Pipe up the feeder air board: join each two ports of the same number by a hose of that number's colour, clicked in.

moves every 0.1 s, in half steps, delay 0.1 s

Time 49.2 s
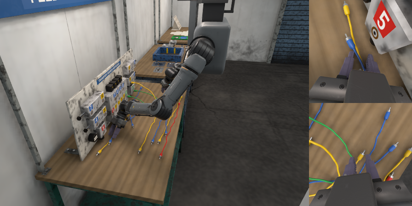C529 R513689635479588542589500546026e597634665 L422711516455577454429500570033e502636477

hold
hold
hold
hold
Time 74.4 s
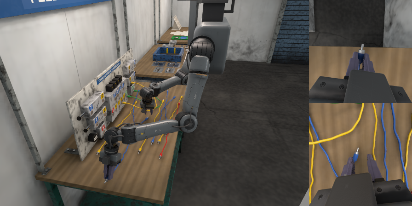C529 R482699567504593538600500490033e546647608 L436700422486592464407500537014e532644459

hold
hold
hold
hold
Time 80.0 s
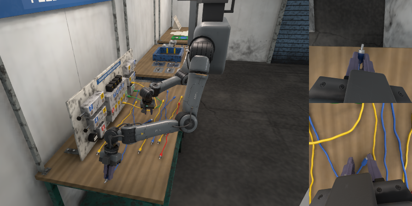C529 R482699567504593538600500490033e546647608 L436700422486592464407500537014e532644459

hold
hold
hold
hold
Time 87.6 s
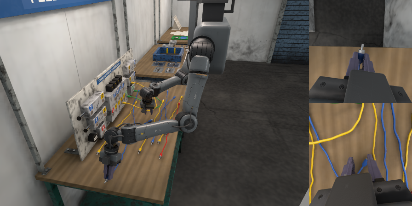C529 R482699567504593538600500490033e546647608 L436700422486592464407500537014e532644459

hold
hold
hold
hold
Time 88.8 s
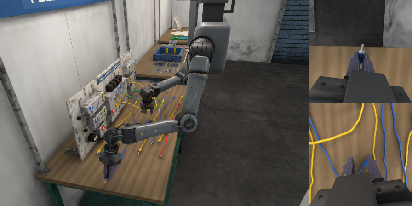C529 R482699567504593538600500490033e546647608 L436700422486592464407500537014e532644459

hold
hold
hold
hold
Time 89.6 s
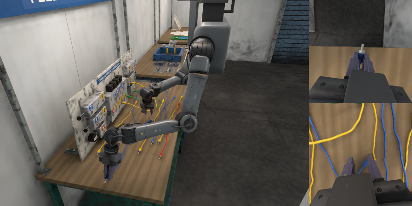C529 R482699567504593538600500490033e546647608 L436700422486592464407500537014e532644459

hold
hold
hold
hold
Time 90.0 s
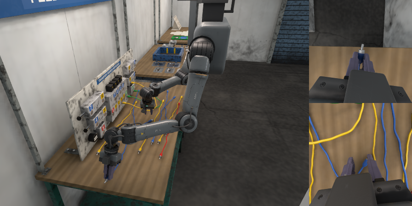C529 R482699567504593538600500490033e546647608 L436700422486592464407500537014e532644459

hold
hold
hold
hold
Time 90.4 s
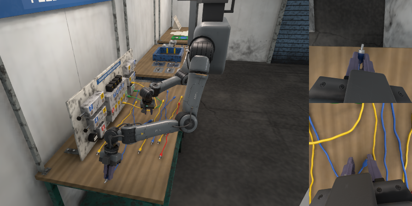C529 R482699567504593538600500490033e546647608 L436700422486592464407500537014e532644459

hold
hold
hold
hold
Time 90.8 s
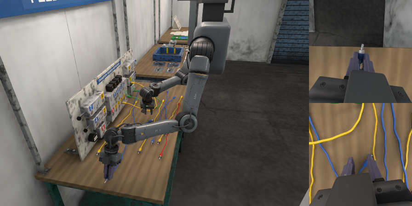C529 R482699567504593538600500490033e546647608 L436700422486592464407500537014e532644459

hold
hold
hold
hold
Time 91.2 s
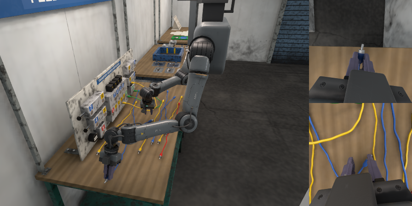C529 R482699567504593538600500490033e546647608 L436700422486592464407500537014e532644459

hold
hold
hold
hold
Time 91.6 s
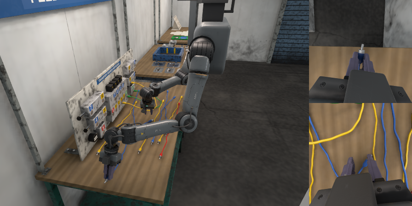C529 R482699567504593538600500490033e546647608 L436700422486592464407500537014e532644459

hold
hold
hold
hold
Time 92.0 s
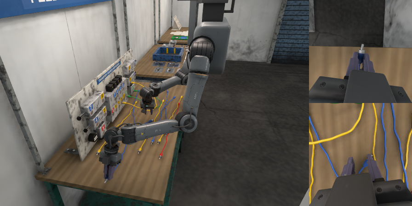C529 R482699567504593538600500490033e546647608 L436700422486592464407500537014e532644459

hold
hold
hold
hold
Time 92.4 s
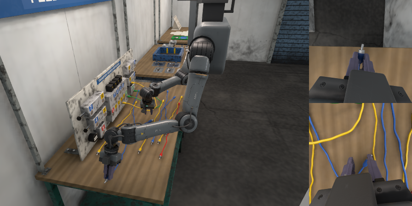C529 R482699567504593538600500490033e546647608 L436700422486592464407500537014e532644459

hold
hold
hold
hold
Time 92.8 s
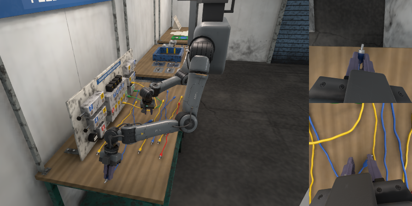C529 R482699567504593538600500490033e546647608 L436700422486592464407500537014e532644459

hold
hold
hold
hold
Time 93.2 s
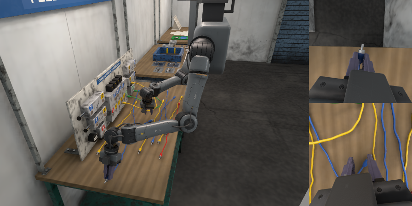C529 R482699567504593538600500490033e546647608 L436700422486592464407500537014e532644459

hold
hold
hold
hold
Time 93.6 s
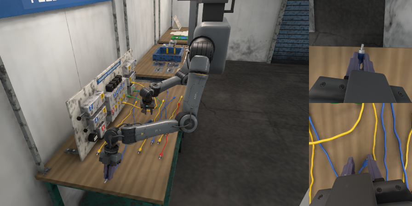C529 R482699567504593538600500490033e546647608 L436700422486592464407500537014e532644459

hold
hold
hold
hold
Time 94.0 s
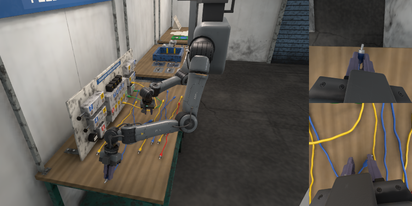C529 R482699567504593538600500490033e546647608 L436700422486592464407500537014e532644459

hold
hold
hold
hold
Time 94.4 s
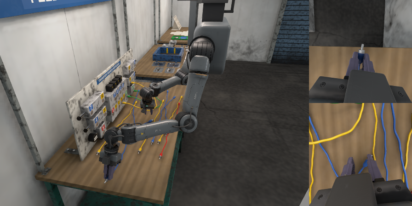C529 R482699567504593538600500490033e546647608 L436700422486592464407500537014e532644459

hold
hold
hold
hold
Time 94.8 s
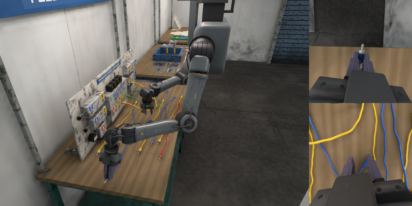C529 R482699567504593538600500490033e546647608 L436700422486592464407500537014e532644459

hold
hold
hold
hold
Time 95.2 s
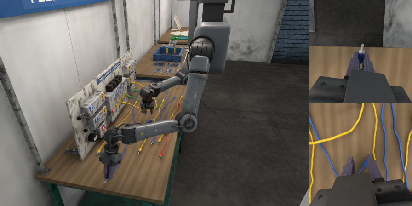C529 R482699567504593538600500490033e546647608 L436700422486592464407500537014e532644459

hold
hold
R498500502 L500500502
R501500506 L501500506 B500502500
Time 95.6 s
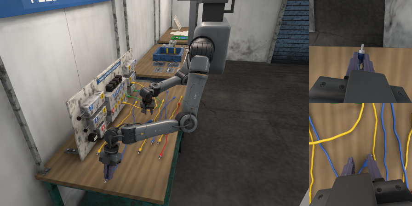C529 R482699567504593538600500490033e546647609 L436700422486592464407500537014e532644459

R502500510 L503500512 B500505500
R505502513 L503498514 B500508500
R506500517 L504498518 B500511501
R506500525 L505500523 B501513501
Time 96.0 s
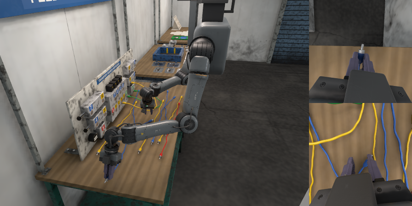C529 R482699567504593538600500490033e547648608 L436700423486592464407500537014e533644456

R506500527 L506500527 B501514500
R506500527500502500500 L507500529 B501514500
R508500527 L507500529 B501514501
R510500526 L508502527 B501513501
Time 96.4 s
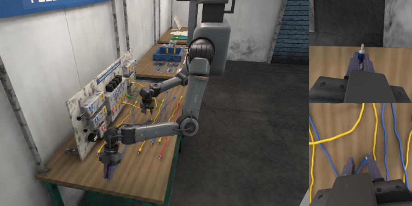C529 R482699567504593537599500489033e548649606 L436700423486592464407500537014e533645451

R508500525 L505500523 B500512500
R505500521 L505500521 B500511500
R503500516 L503500516 B500508501
R502500510 L500500510 B501505501
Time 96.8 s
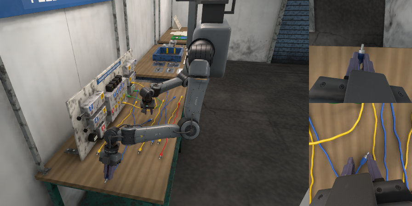C529 R482699567504593537599500490033e549650605 L436700422486592464407500537014e534646447

R501500506 B501503500
L501500504
hold
hold
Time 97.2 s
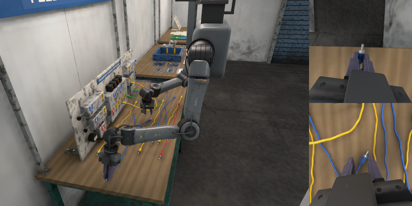C529 R482699567504593537599500490033e549650605 L435700422486592464407500537014e534646447

hold
R500500500
hold
hold
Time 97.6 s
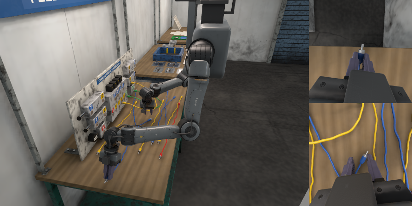C529 R482699567504593537599500490033e549650605 L436700422486592464407500537014e534646447

hold
hold
hold
hold
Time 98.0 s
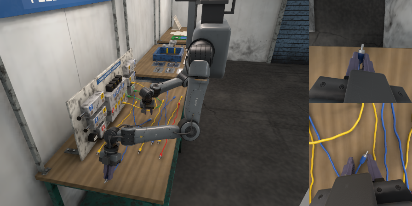C529 R482699567504593537599500490033e549650605 L436700422486592464407500537014e534646447

hold
hold
hold
hold
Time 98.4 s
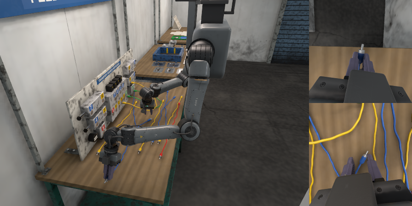C529 R482699567504593537599500490033e549650605 L436700422486592464407500537014e534646447

hold
hold
hold
hold
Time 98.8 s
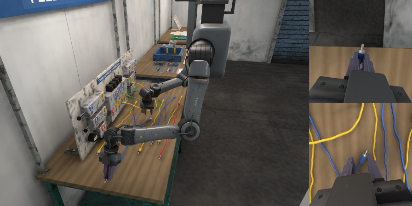C529 R482699567504593537599500490033e549650605 L436700422486592464407500537014e534646447

hold
hold
hold
hold
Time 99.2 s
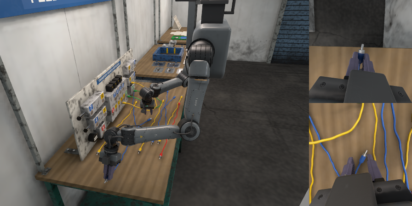C529 R482699567504593537599500490033e549650605 L436700422486592464407500537014e534646447

hold
hold
hold
hold
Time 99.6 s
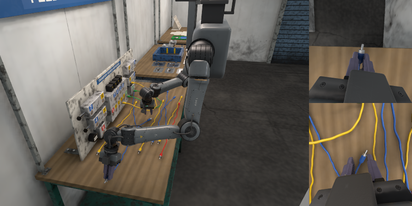C529 R482699567504593537599500490033e549650605 L436700422486592464407500537014e534646447

hold
R500508498500504500504
R499518496500510500500
R499524494500518500500
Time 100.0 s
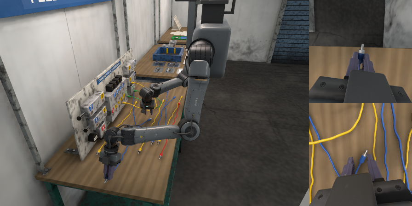C529 R482701566505593537599500486037e549650604 L436700422486592464407500537014e534646447

R501526496500524500500
R502528498500526500500
R502532498500526500500
R502532498498516500500
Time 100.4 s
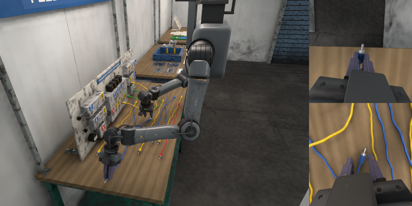C529 R482706566511593536595500470037e547649601 L436700422486592464407500537014e534646447

R500532498498506500500
R500526500500502500500
R500518500
hold
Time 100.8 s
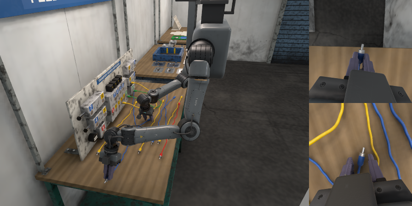C529 R482713565513593535594500465037e547649599 L436700422486592464407500537014e534646447

R500502500
R500500500500500500463
hold
hold
hold
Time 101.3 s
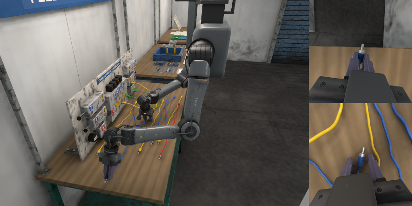C529 R482713565513593535594500465037e547649599 L436700422486592464407500537014e534646447

hold
hold
hold
hold
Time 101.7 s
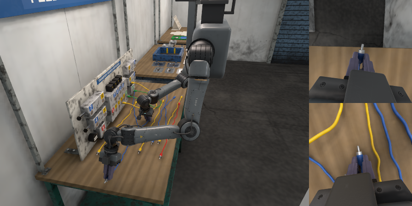C529 R482713565513593535594500465014e547649599 L436700422486592464407500537014e534646447

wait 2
R500496500 L500496500
R500486500e502486500 L500484500e500484500
R500470500e500468500 L500468500e500466500
R498456498e500458500 L500456500e500458500
